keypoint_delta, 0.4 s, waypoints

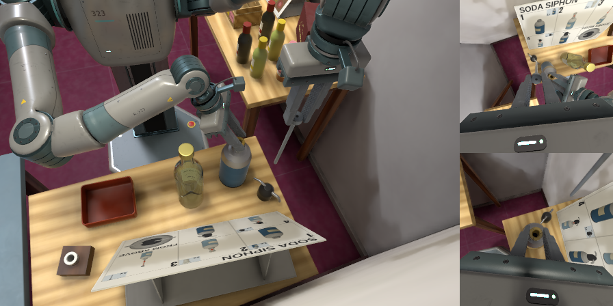R 80 691 427, 50 87 -5, -11 0 -99, 33. L 169 462 348, 0 100 0, -98 0 -21, 25. Base. Camera 922, 7 87 49, 100 -8 0

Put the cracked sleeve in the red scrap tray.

R497443500501499490503499510 L499500501511500501492500497 B500499500
